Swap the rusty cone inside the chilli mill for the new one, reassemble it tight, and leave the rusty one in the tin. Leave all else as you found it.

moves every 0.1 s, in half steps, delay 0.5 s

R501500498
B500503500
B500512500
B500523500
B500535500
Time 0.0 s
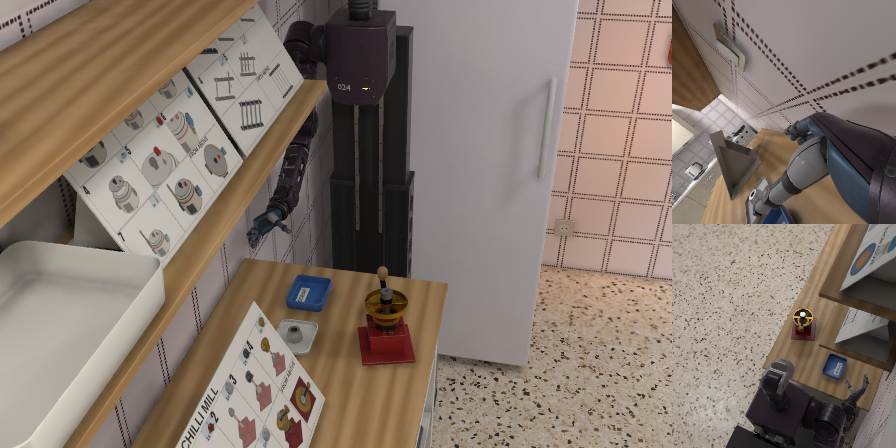C532 R448781690532507406405504468081t513490603i518589604m503590605r489590602l476588586e470746794

B500545500
B500553499
B500559499
B500564500
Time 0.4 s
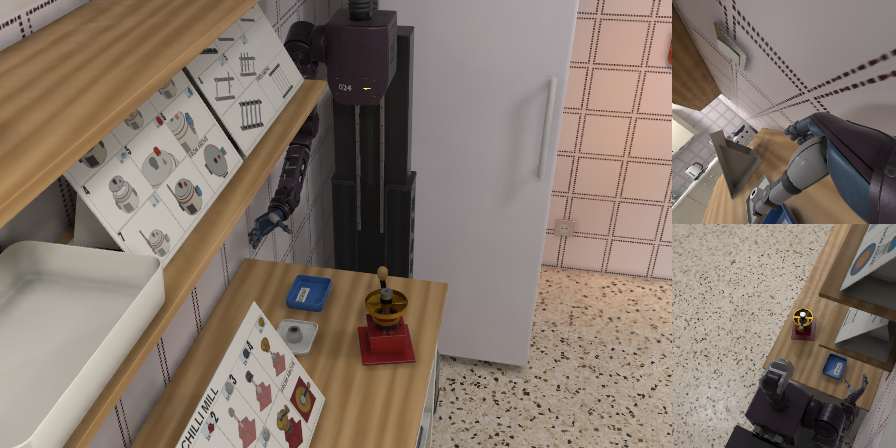C532 R450781689532506406405504468081t513490603i518589604m503590605r489590602l476588586e472746794

B500567500
B501565499
B501563499
B500558500
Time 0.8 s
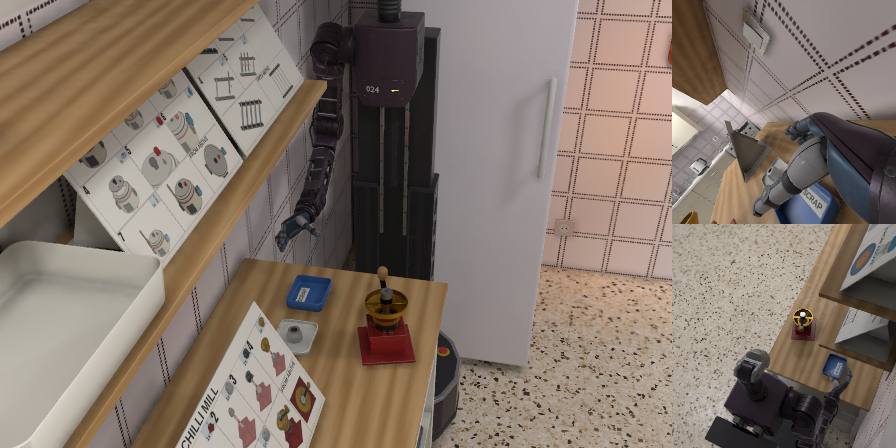C532 R471781684532507406405504468081t513490603i518589604m503590605r489590602l476588586e490746789

B500550500
B500543500
B500532500
B500521500
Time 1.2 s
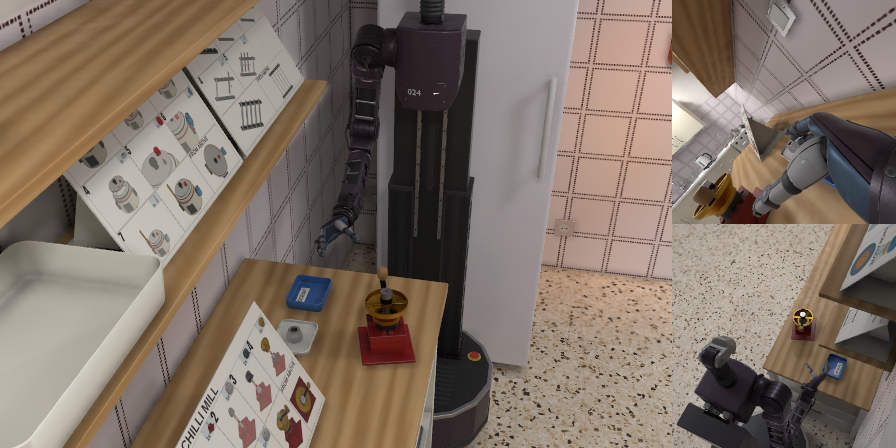C532 R498780677532507406405504468081t513490603i518589604m503590605r489590602l476588586e517746782

B500509499
B500503497
B500504492
B500508485
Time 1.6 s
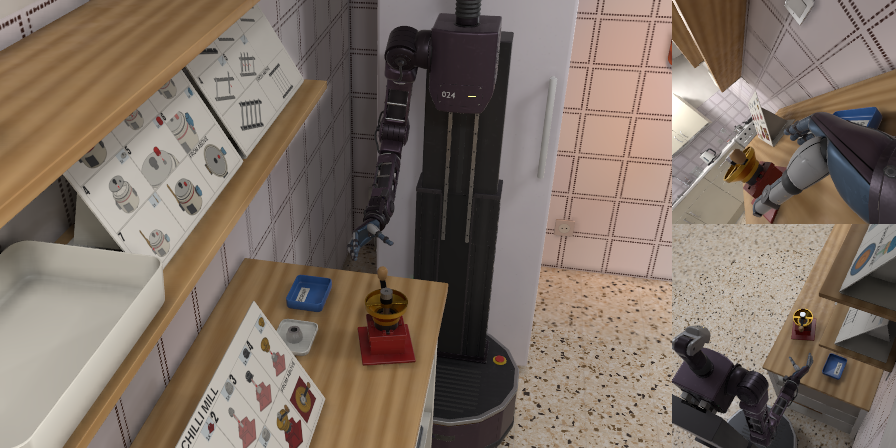C532 R519780671532507405405503468081t513490603i518589604m503590605r489590602l476588586e538746776

B500513477
B500517470
B501520465
B501523459
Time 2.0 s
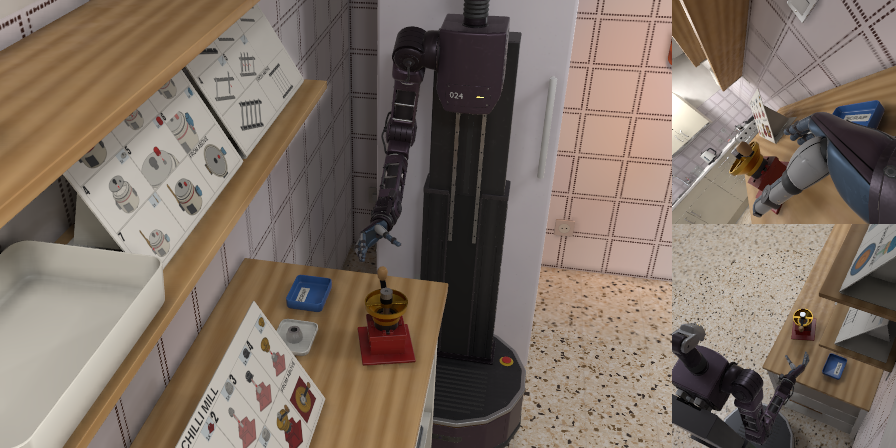C532 R521781671531507405405504469081t513490603i518589604m503590605r489590602l476588586e544746774

B501527452
B501529447
B501532442
B502535437
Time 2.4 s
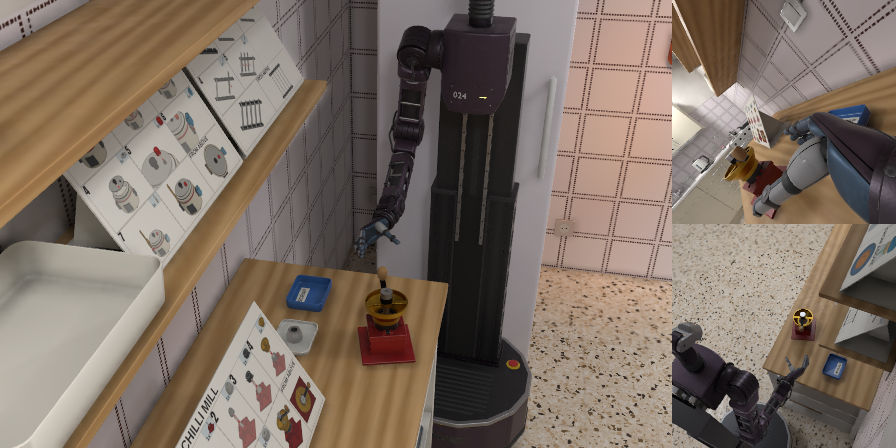C532 R521781674524507403403504476081t513490603i518589604m503590605r489590602l476588586e551746776

B502538433
B502541428
B502542424
B503543421
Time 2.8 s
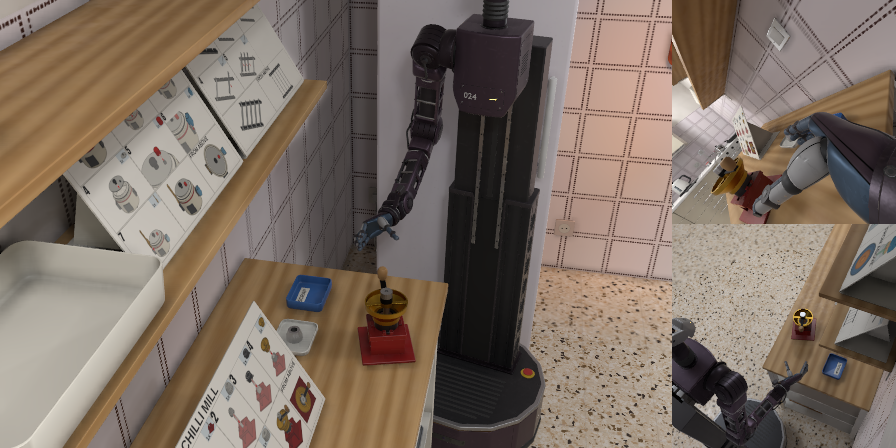C532 R521781682510507401401504491081t513490603i518589604m503590605r489590602l476588586e564746778

B503545419
B503546418
B504548415
B504548414
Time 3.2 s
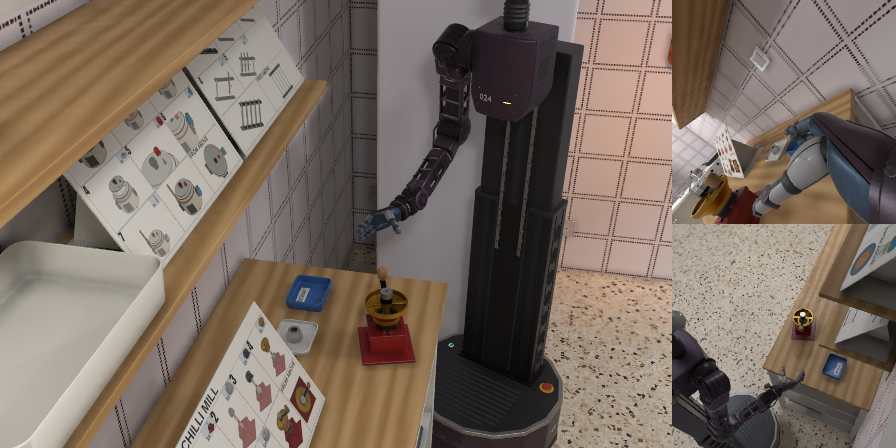C532 R523781692489507401401504511081t513490603i518589604m503590605r489590602l476588586e585746777

B503547416
B503547415
B503547415
B503546417
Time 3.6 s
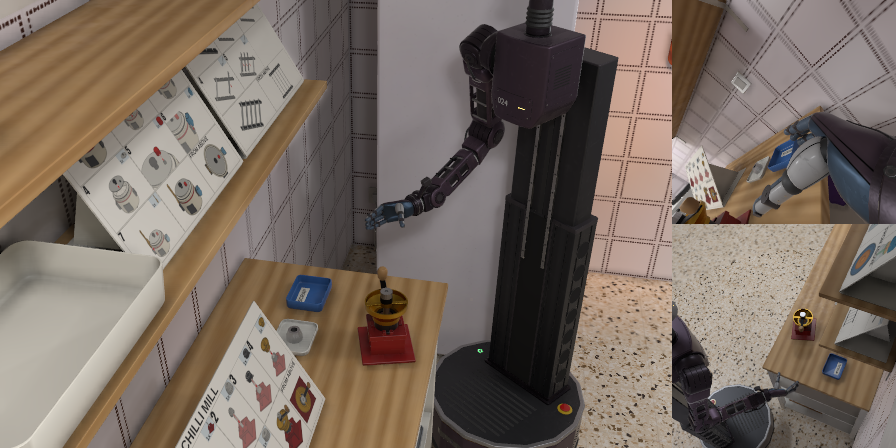C532 R528781703465506406406504535081t513490603i518589604m503590605r489590602l476588586e608746771

B503545419
B503545420
B503542424
B503540428
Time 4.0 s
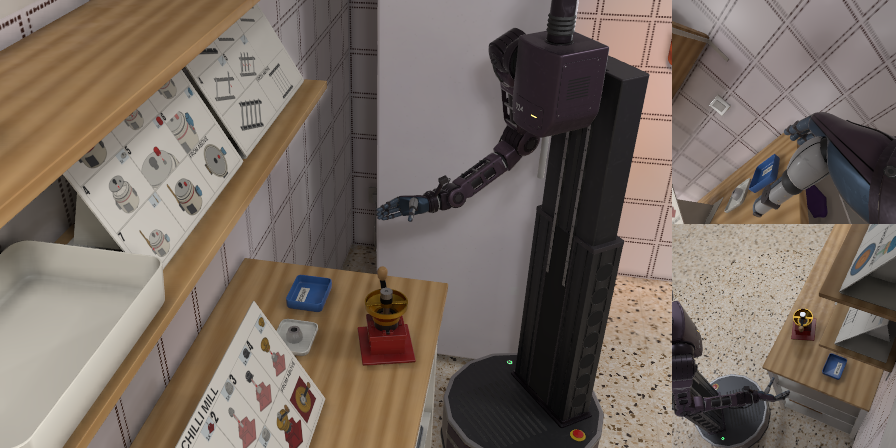C532 R536781713442506418418504558081t513490603i518589604m503590605r489590602l476588586e630746758

B502538432
B501536436
B501533441
B502530446
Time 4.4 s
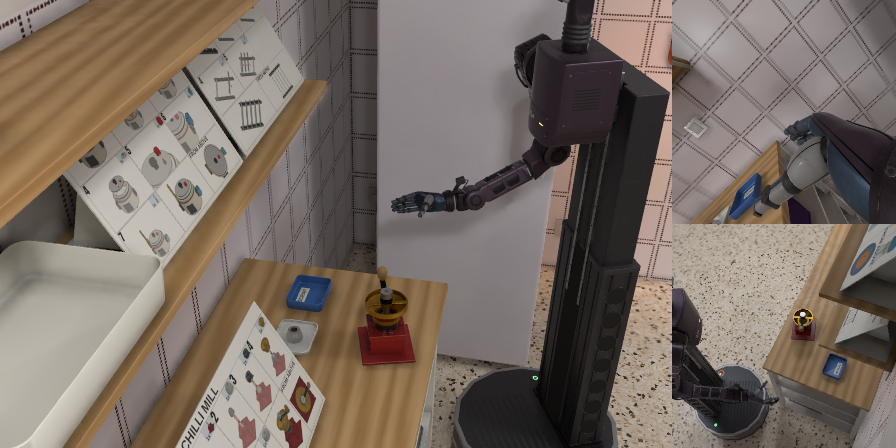C532 R546781720425507435435504576081t513490603i518589604m503590605r489590602l476588586e648746741

B501527452
B501524457
B501520463
B500517469
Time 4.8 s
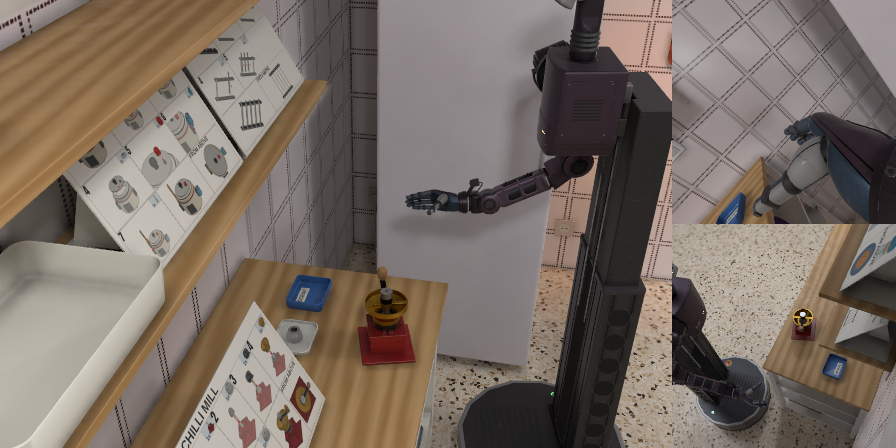C532 R555781724413507451451504587081t513490603i518589604m503590605r489590602l476588586e660746723

B500514476
B500510483
B500506489
B500503496
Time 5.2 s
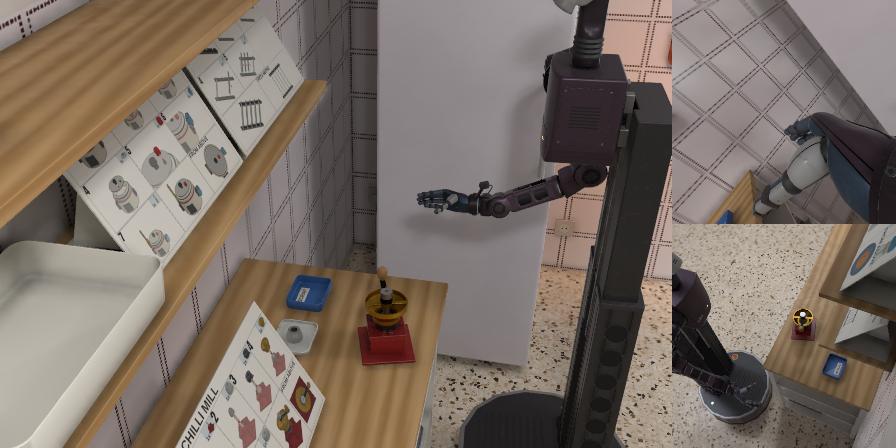C532 R561781726407507464464504593081t513490603i518589604m503590605r489590602l476588586e666746709

B500510500
B499525500
B499540500
B499550500
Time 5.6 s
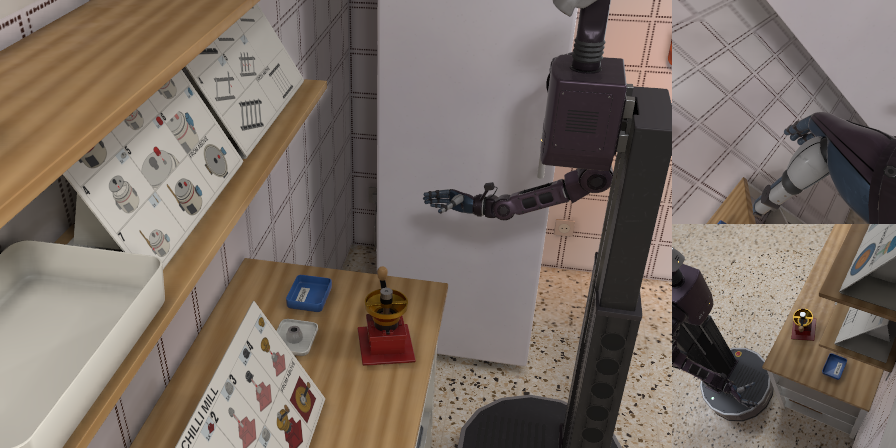C532 R564781726405507470470504595081t513490603i518589604m503590605r489590602l476588586e668746702

B499555500
B499552499
B499544499
B499531500
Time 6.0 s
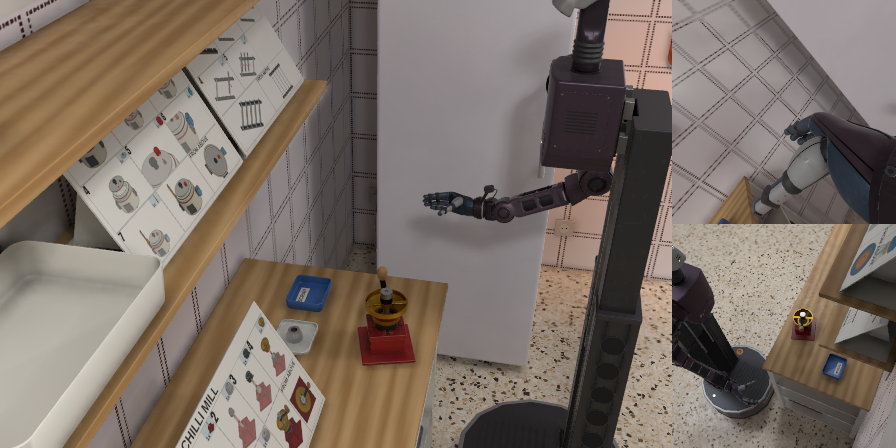C532 R563781721405506471471504596081t513490603i518589604m503590605r489590602l476588586e667746696

B500515500
hold
hold
hold
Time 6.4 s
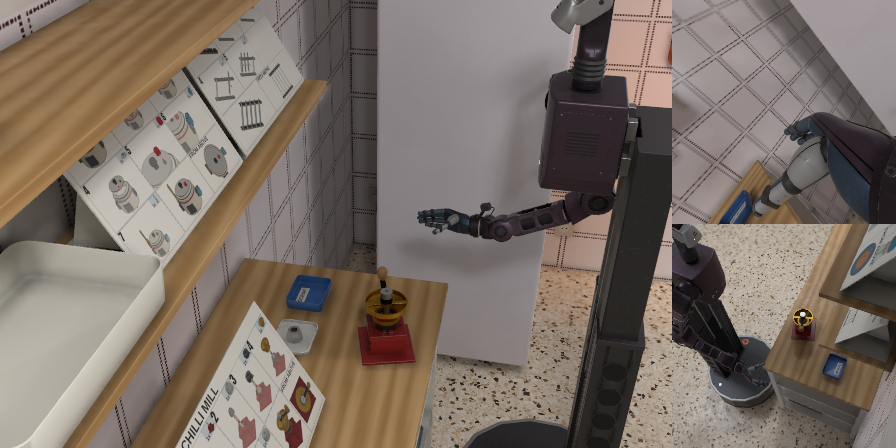C532 R556780697405507471471503596081t513490603i518589604m503590605r489590602l476588586e661746675

hold
hold
hold
hold
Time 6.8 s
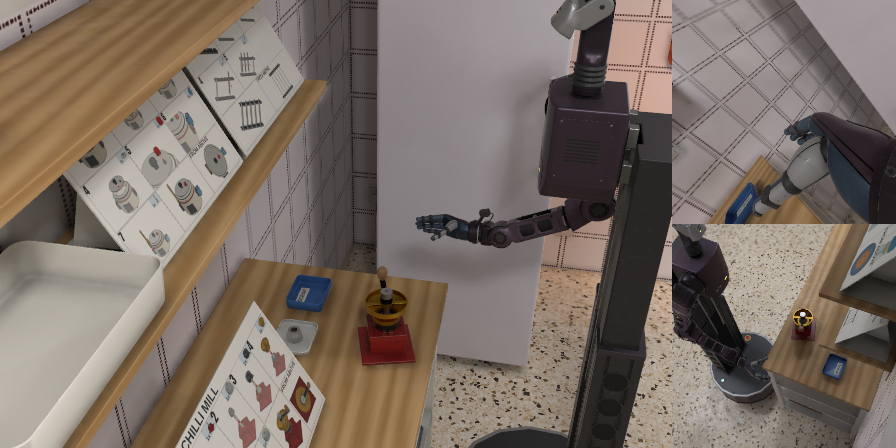C532 R555781692405507471471504596081t513490603i518589604m503590605r489590602l476588586e658746667

hold
R498500499
R490492497501500503500
R476480494502498505500
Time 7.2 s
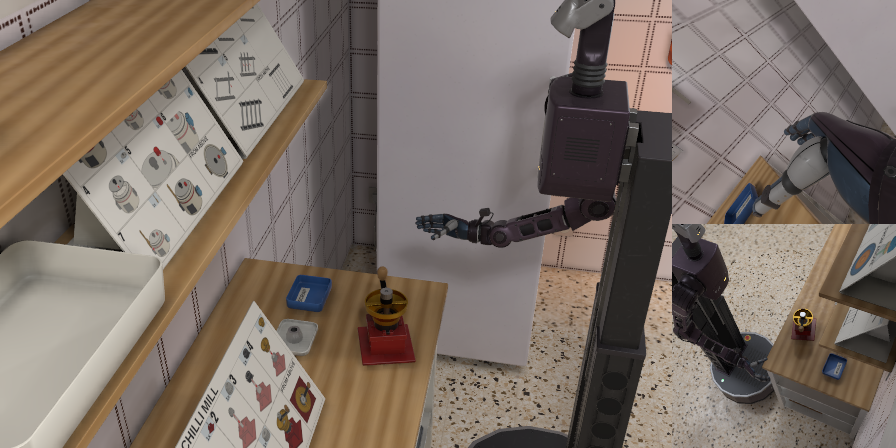C532 R555781692405507471471504596081t513490603i518589604m503590605r489590602l476588586e658746667

R458464493501494510500
R443446491500492516500
R429424488502490522500
R417402481503486527500
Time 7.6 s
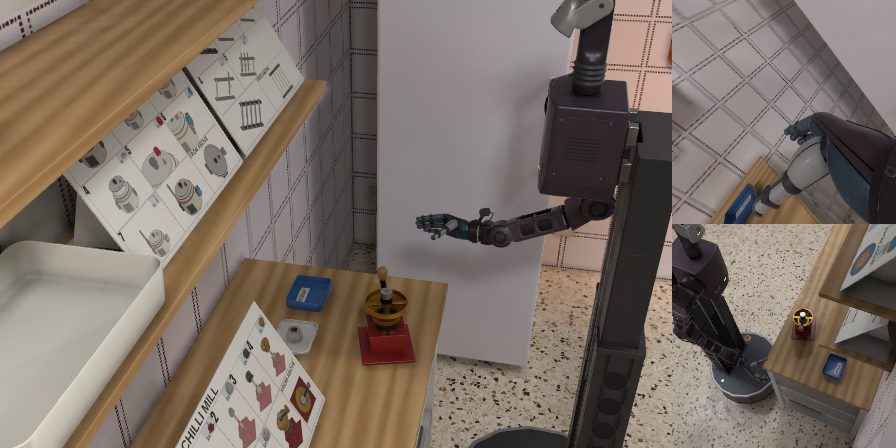C532 R555781693405506471471504596081t513490603i518589604m503590605r489590602l476588586e658746667

R410382477504482530500
R405360470504480534500
R407340462505478540500
R415322451508474543500
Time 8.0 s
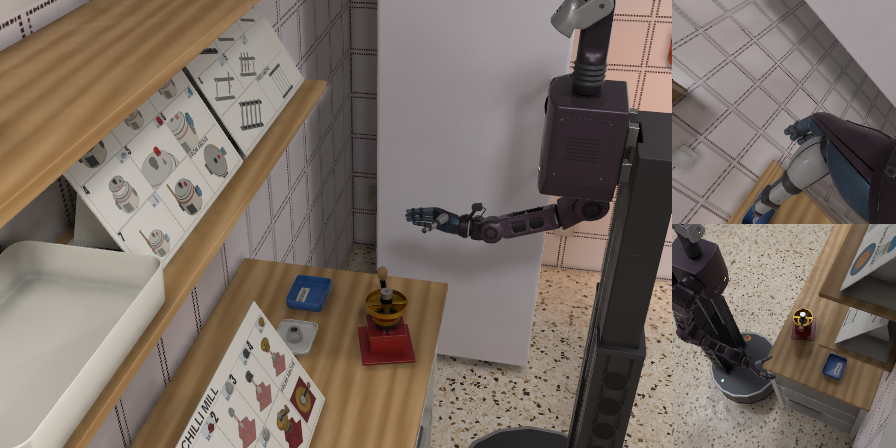C532 R547772691406498467467501594081t513490603i518589604m503590605r489590602l476588586e655747669

R429306442510470544500e406488558
R444296432512468544500e401480564
R462296424516466541500e397468566
R479308415522464535500e396458568
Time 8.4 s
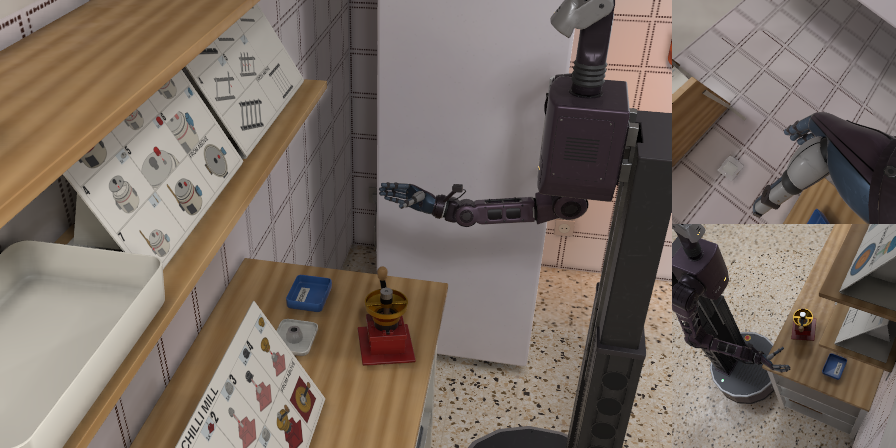C532 R529747686413480456457490590081t513490603i518589604m503590605r489590602l476588586e643749674

R490324410527462529500e397442573
R498348405535462519500e401426580
R503378408544466508500e412412584
R507408413550472500500e423398585
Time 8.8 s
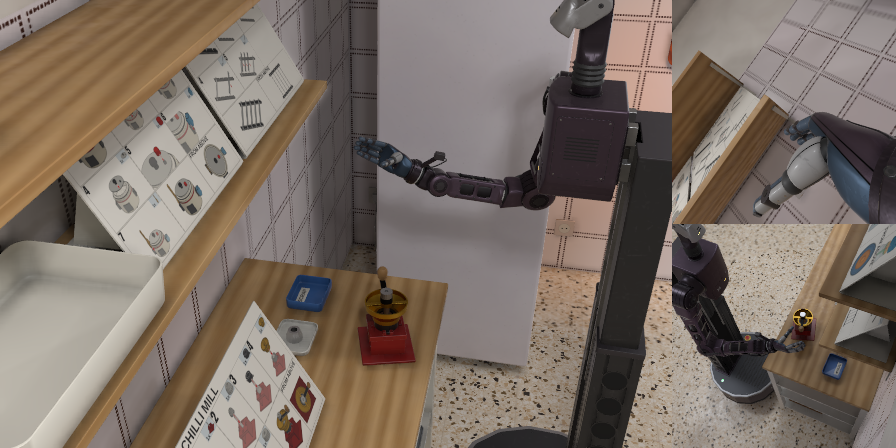C532 R516708674433460438446469578081t513490603i518589604m503590605r489590602l476588586e624748684

R511434422557478495500e436388586
R516454434562482491500e449376584
R519472449566486489500e463368578
R522486469567494487500e479364571
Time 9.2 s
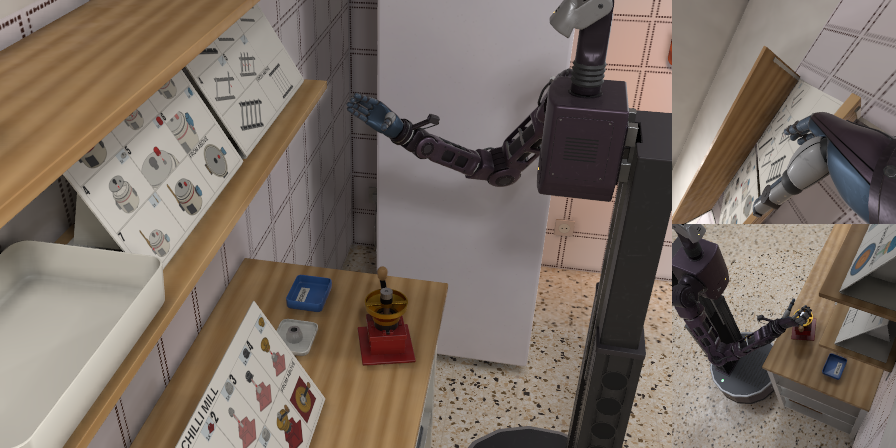C532 R515675655458465416436446555081t513490603i518589604m503590605r489590602l476588586e604737697

R522496489570500486500e495364566
R526504507568504485500e511368559
R527508526563508485500e525372550
R529508539559510485500e536382543
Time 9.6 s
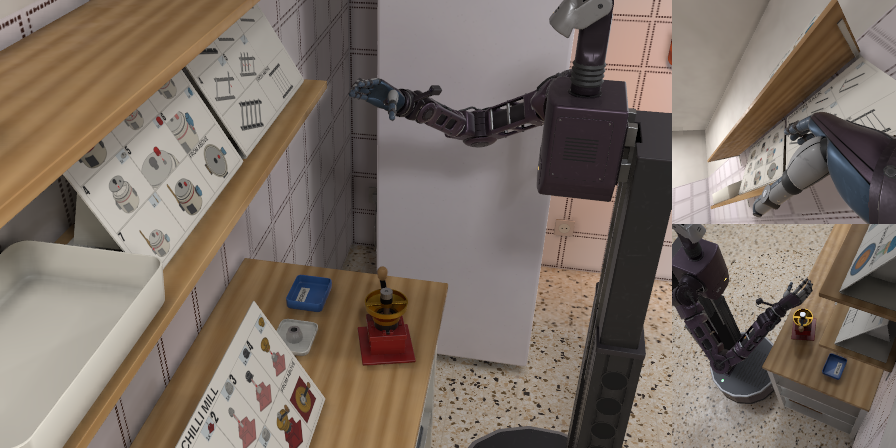C532 R517664641471501404428434521081t513490603i518589604m503590605r489590602l476588586e590717713

R531508551554514484500
R536506559551516483500e554404530
R537504564546516482500e559410526
R541500566541516484500e564420522
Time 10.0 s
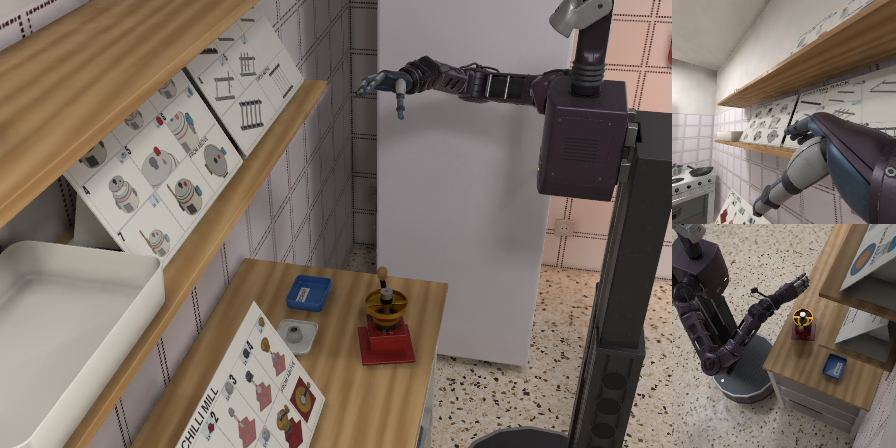C532 R522665640473546415422438492081t513490603i518589604m503590605r489590602l476588586e588691726

R545498564536516485500e560440515
R545498559531516485500e559450512
R545496555527516485500e554462510
R542496548521514487500e551470508
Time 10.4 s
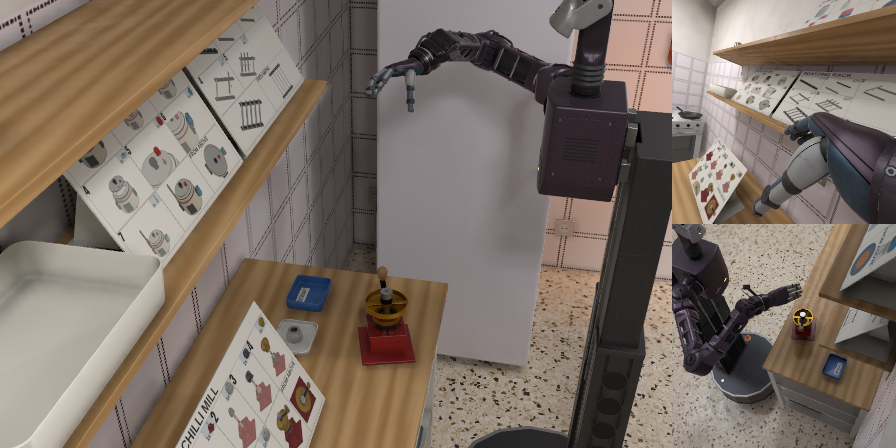C532 R528668652473575440414453480081t513490603i518589604m503590605r489590602l476588586e596671733

R538498542516510488500e545478505
R533498535513508489500e541482504
R529498525512506491500e532488504
R524500518508506493500e524494502
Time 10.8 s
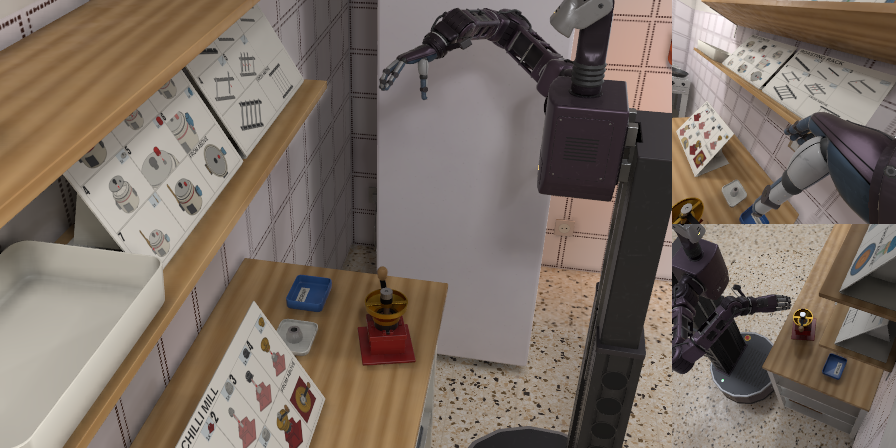C532 R536668666476589461408467481081t513490603i518589604m503590605r489590602l476588586e608658737

R517500511506504494500e520494502
R510500506e511500501
Re506500501
hold
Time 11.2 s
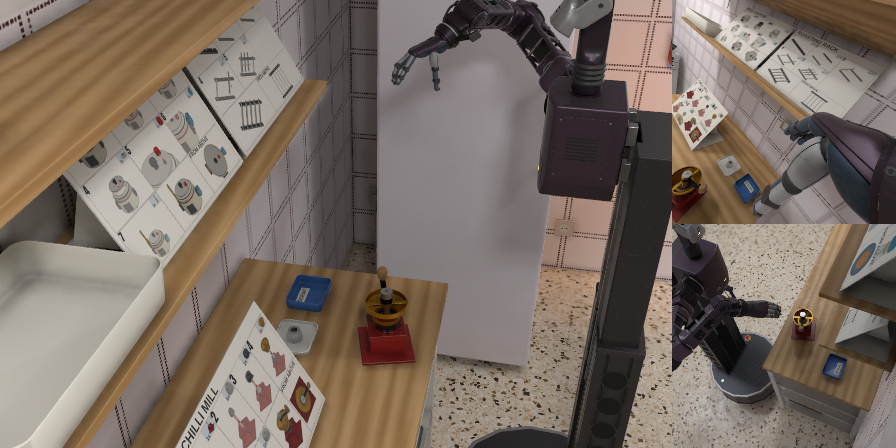C532 R544668675481594473404476485081t513490603i518589604m503590605r489590602l476588586e618653738

hold
hold
R499498497
hold
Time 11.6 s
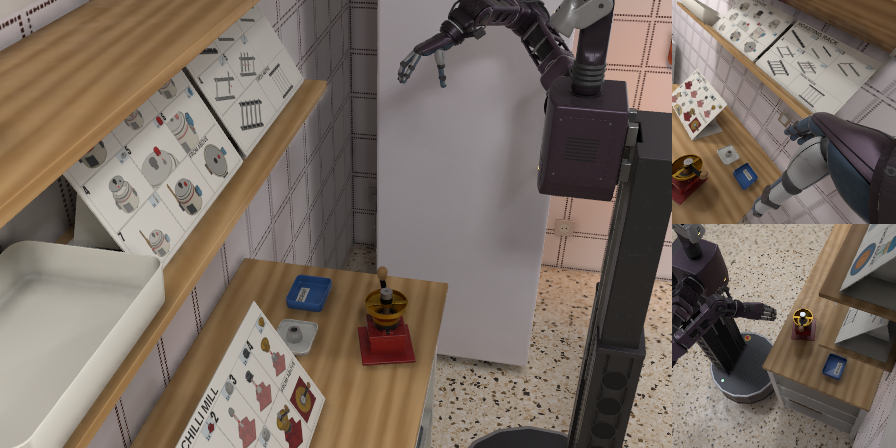C532 R547668678483596476403479486081t513490603i518589604m503590605r489590602l476588586e621652738

B500505498
B499514496
B498525492
B497535489
B496545486
B495552484
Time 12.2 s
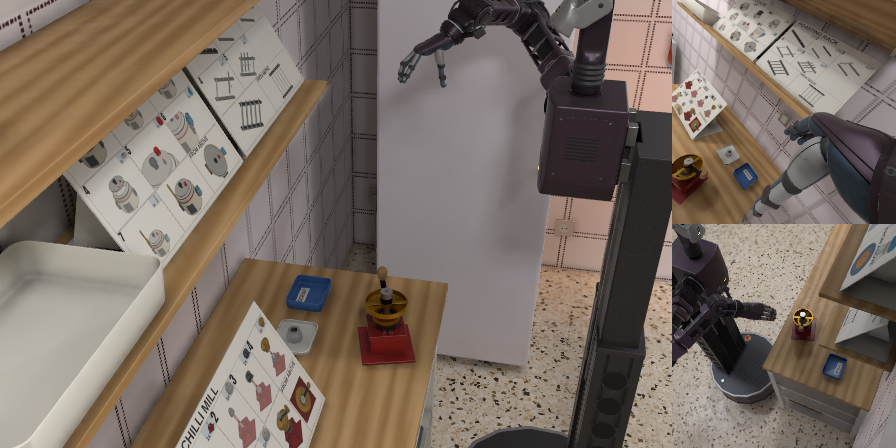C532 R547668678483596476403479486081t513490603i518589604m503590605r489590602l476588586e621651738

B495558482
B495562481
B495567480
B495568479
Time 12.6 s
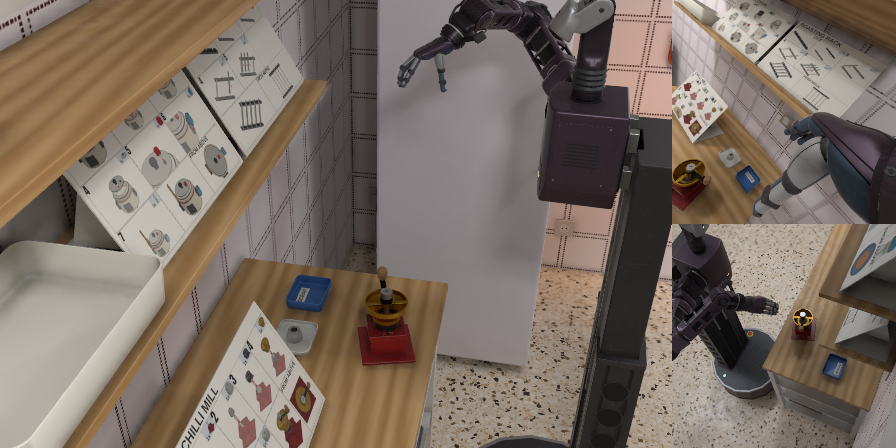C532 R546668669482596476403479488081t513490603i518589604m503590605r489590602l476588586e621651729

B495568479
B495567480
B495562481
B495558482
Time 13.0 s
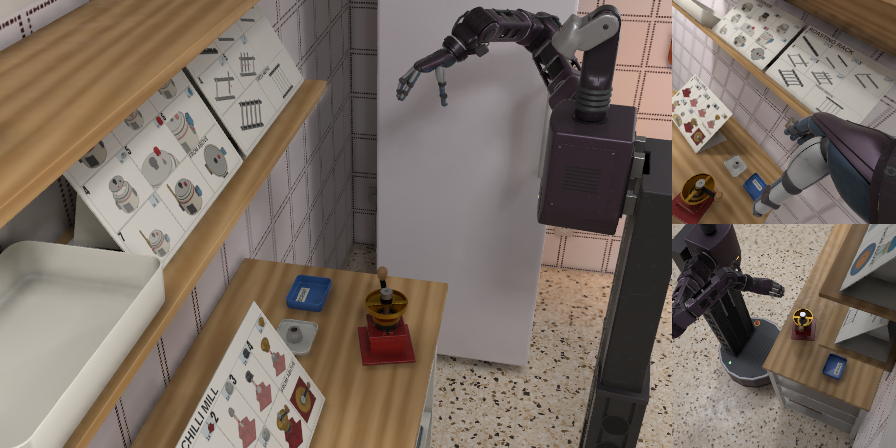C532 R543668648481596478402479494081t513490603i518589604m503590605r489590602l476588586e622651706

B496551484
B496544487
B497536489
B498525492
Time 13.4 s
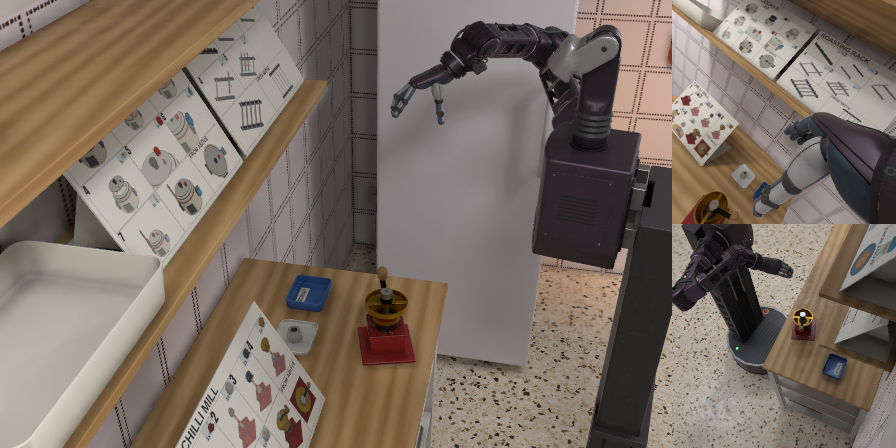C532 R538668625480596479402479500081t513490603i518589604m503590605r489590602l476588586e621651678

B499515495
hold
hold
hold
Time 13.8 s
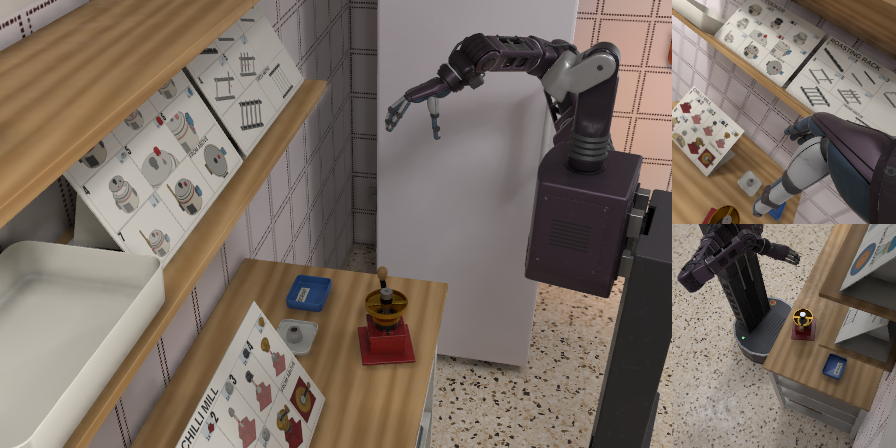C532 R534668609479596480402479504081t513490603i518589604m503590605r489590602l476588586e619652657

hold
hold
hold
R500502496
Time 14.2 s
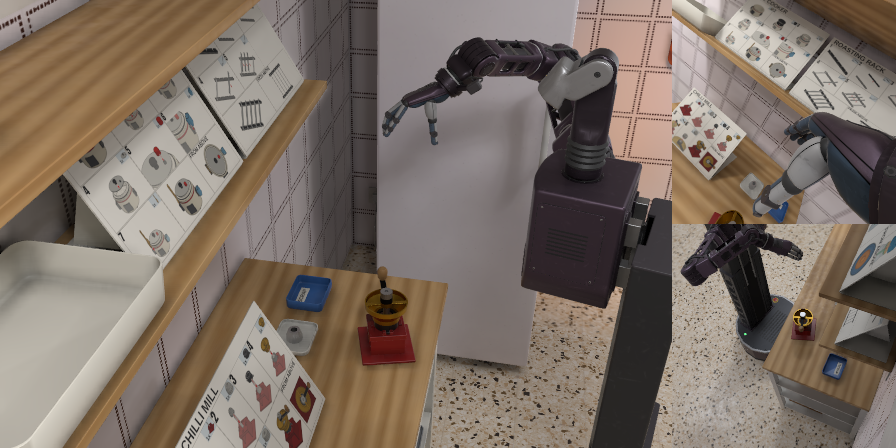C532 R532668605479596480402479505081t513490603i518589604m503590605r489590602l476588586e618652650

R502508501e504512500
R502518501e503520499
R499526497e500528500
R497532496e500534500
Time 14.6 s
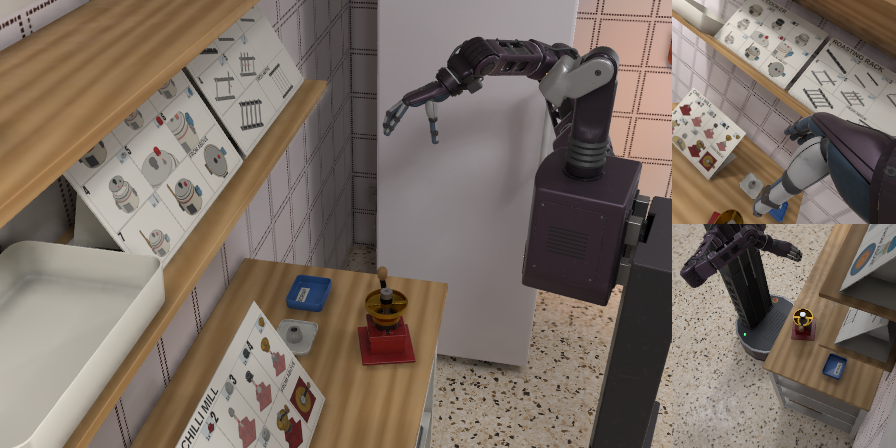C532 R533668605479596480402479506081t513490603i518589604m503590605r489590602l476588586e618651650

R497542496e502542501
R499548497e503548502
R499550497e503548502
R499548497e504546500
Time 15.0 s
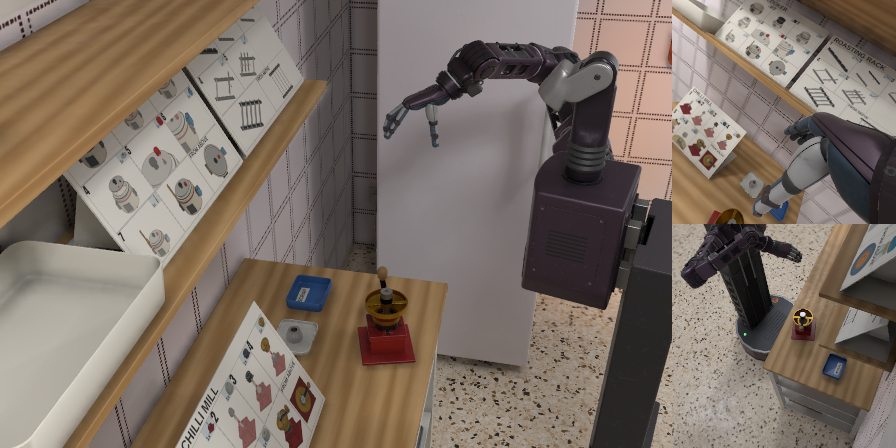C532 R533670606479596480402479506081t513490603i518589604m503590605r489590602l476588586e618653650

R499548497e503548499
R500548496e502550501
R500544496e502546501
R499540497e503542499
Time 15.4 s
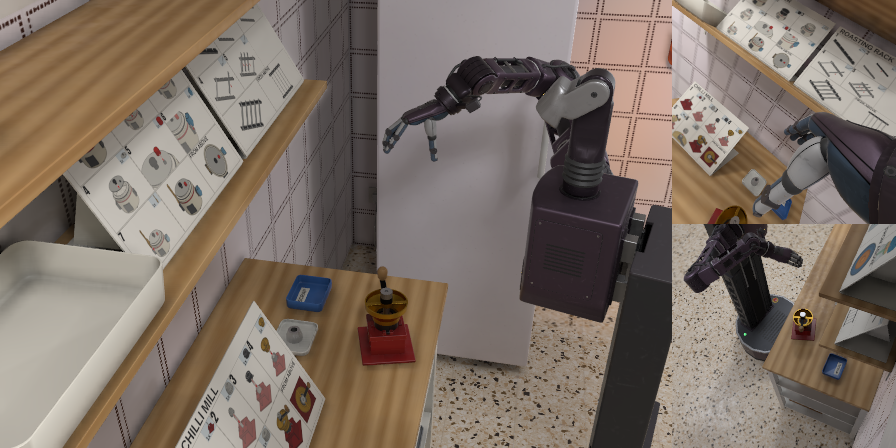C532 R533679605479596480402479505081t513490603i518589604m503590605r489590602l476588586e618661650

R499546497e503546499
R499548497e502550501
R499546497e502548501
R499542497e502546501
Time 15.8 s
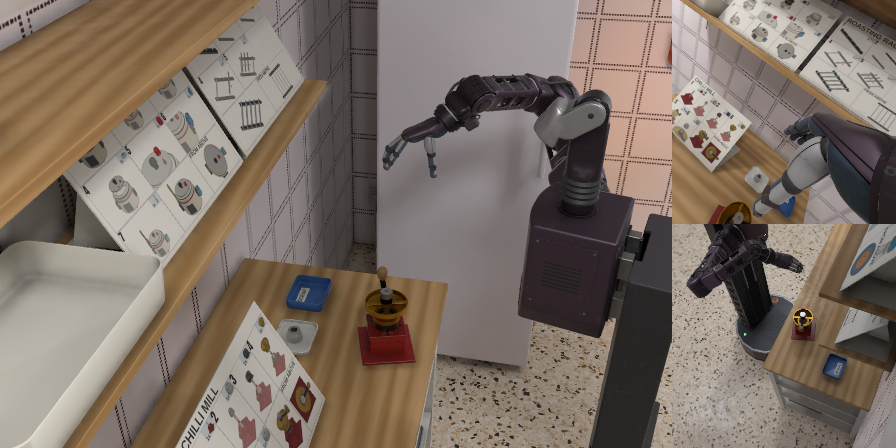C532 R533689605479596480402479505081t513490603i518589604m503590605r489590602l476588586e618670650

R499542497e503544499
R499544497e503546499
R499548497e503550499
R499550497e502552501
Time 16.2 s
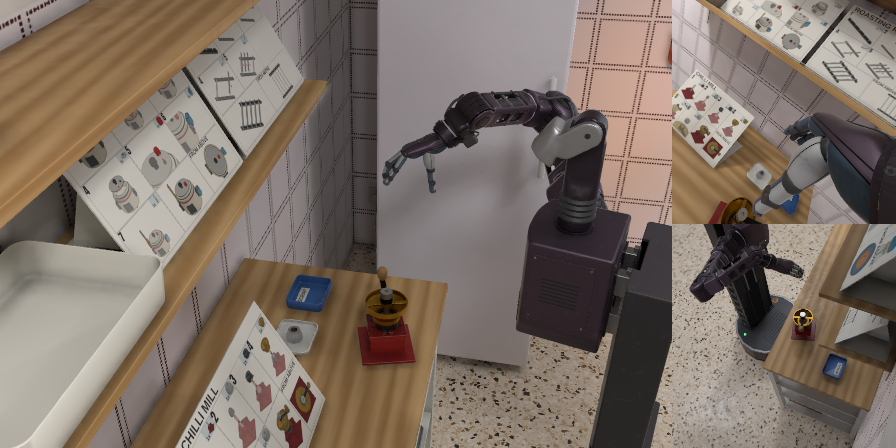C532 R533698605479596480402479505081t513490603i518589604m503590605r489590602l476588586e618679650

R499548497e502550501
R499544497e502546501
R500542496e503544499
R502544497e503546499
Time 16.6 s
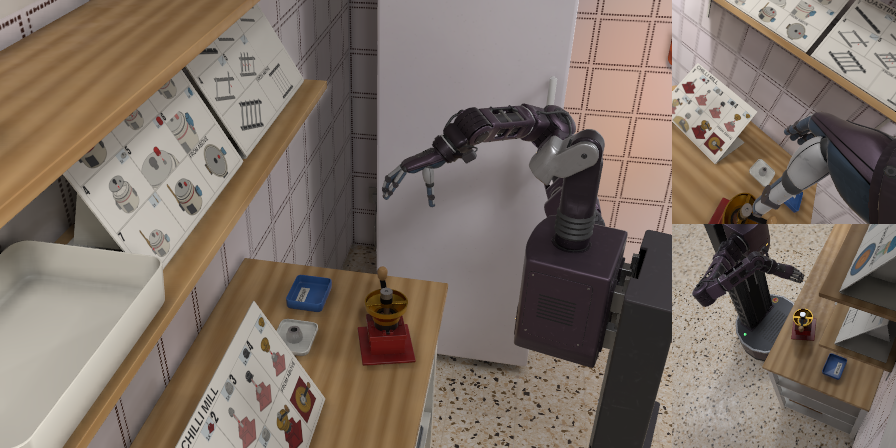C532 R533706605479596480402479505081t513490603i518589604m503590605r489590602l476588586e618688650

R501546498e502548501
R499540497e502542501
R499540497e502542501
R499538497e503542499
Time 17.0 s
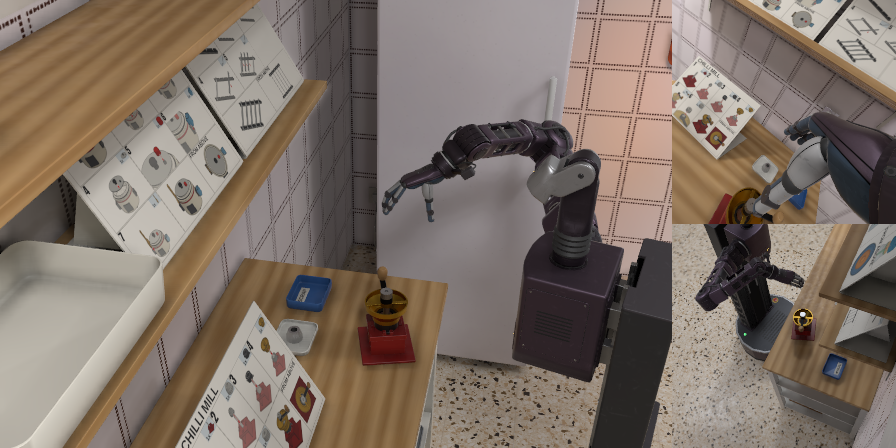C532 R533716605479596480402479505081t513490603i518589604m503590605r489590602l476588586e618698650

R499542497e503546499
R499548497e502550501
R499546497e502548501
R499544497e503546499
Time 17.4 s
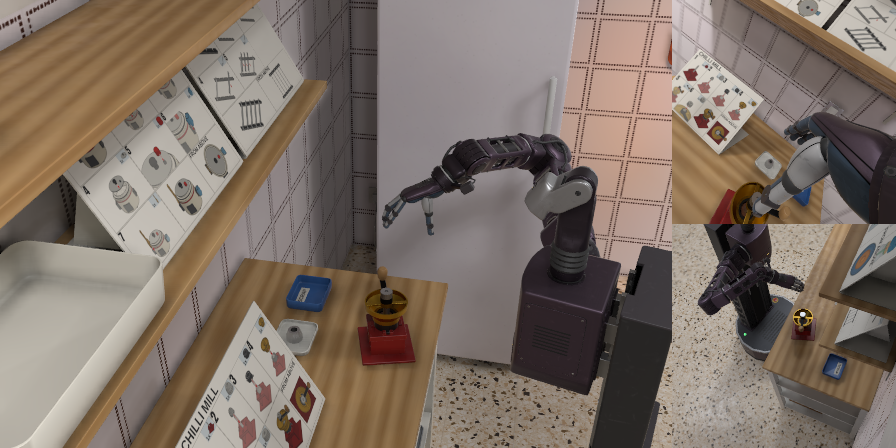C532 R533724605479596480402479505081t513490603i518589604m503590605r489590602l476588586e618706650

R499546497e503548499
R499548497e502550501
R499542497e502546501
R499534497e501540498
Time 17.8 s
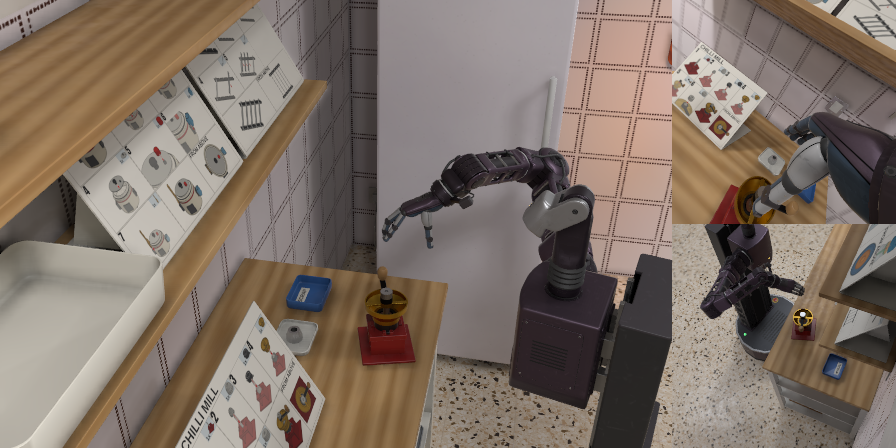C532 R533733605479596480402479505081t513490603i518589604m503590605r489590602l476588586e618715650

R499524497e501534498
R499516497
hold
hold
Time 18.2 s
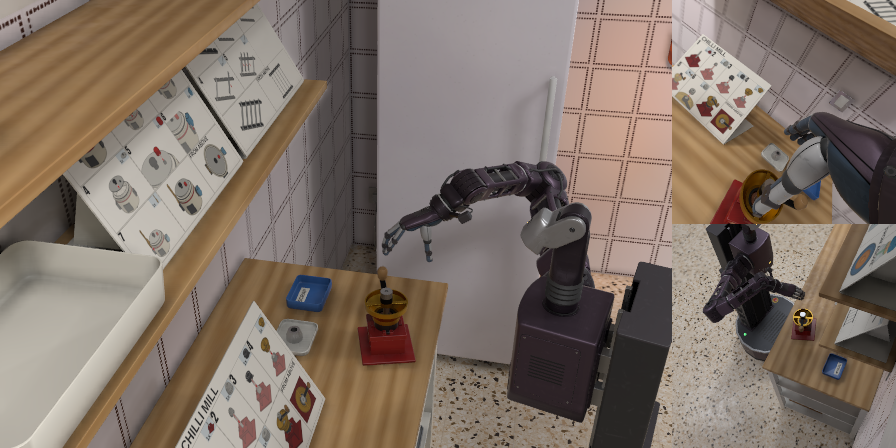C532 R533742605479596480402479505081t513490603i518589604m503590605r489590602l476588586e618724650

R501502498
hold
hold
hold
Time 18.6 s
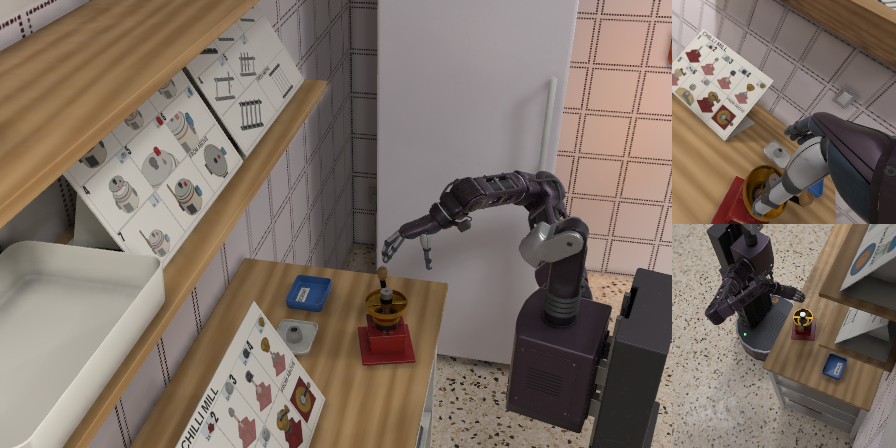C532 R533747605479596480402479505081t513490603i518589604m503590605r489590602l476588586e618731650

hold
Ri501500500r500495501l500499500
Rm501500500r500472499l501485506
Ri502500500r501448478l504459500
Rm502500500r502452460l506447479
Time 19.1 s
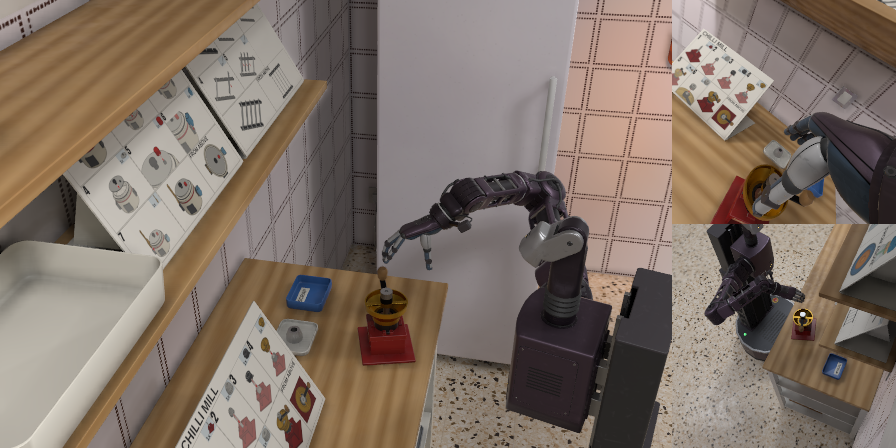C532 R533747605479596480402479505081t513490603i518589604m503590605r489590602l476588586e618731650

Rr501473456l504462462
Rr501493473l501485466
Rl500499483
Rr500500497l500500494
R495504502501500498500t500510501i500487501m500489500l501500497
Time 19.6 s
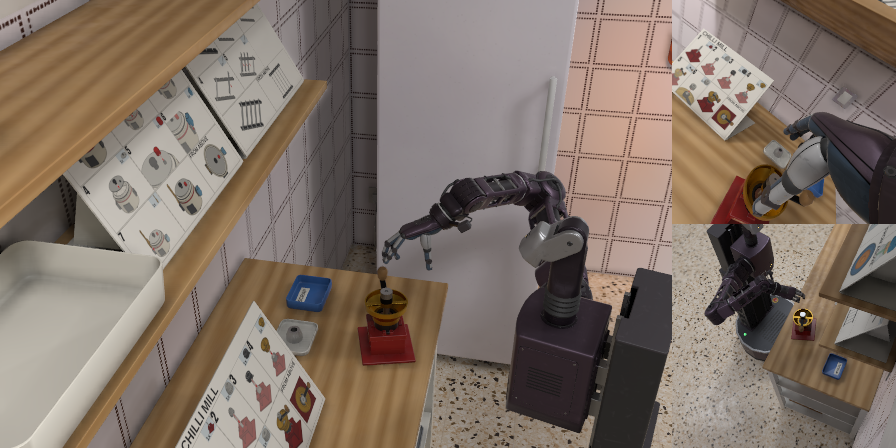C532 R533747605479596480402479505081t513490603i519589604m504590605r491549593l479560591e618731650

R486512508506498494500t500512501i500485501m500488500
R475522516513496489500t500513501i500487500m500488500
R465532522519494483500t500512500i500489500m500488500
R459536528521492479500t500512500i500490500m500488500
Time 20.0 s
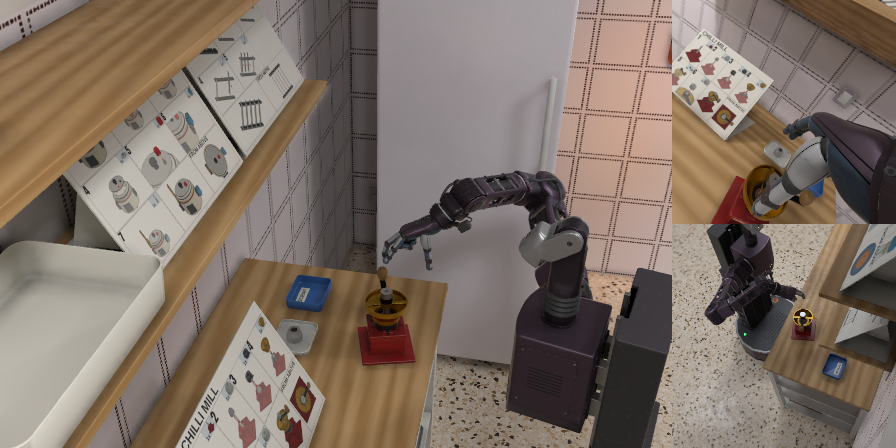C532 R533747605479596480402479505081t513489603i520589604m505590605r492533557l481533553e618731650

R459536528521492479500t500506500i500495500m500489500
R464532524519494483500t500504500i500496500m500495500
R474524518514496487500t500504500m500497500
R483514509509498491500t500510499i500494499m500496499r500500499l500500499
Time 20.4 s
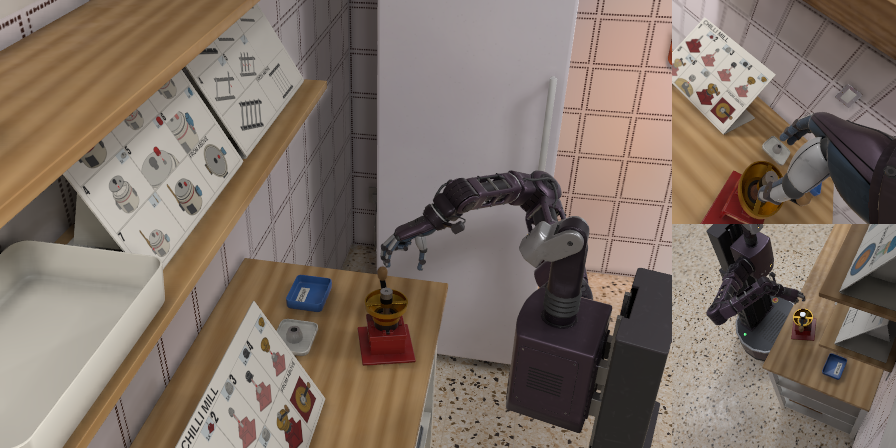C532 R530750608484598485401484503061t513502605i520574605m505577605r491534556l482533551e615730650

R494506503t500502500i500499500m500499500
Rt500501500
Rt500497500
Rt500499500r500500501
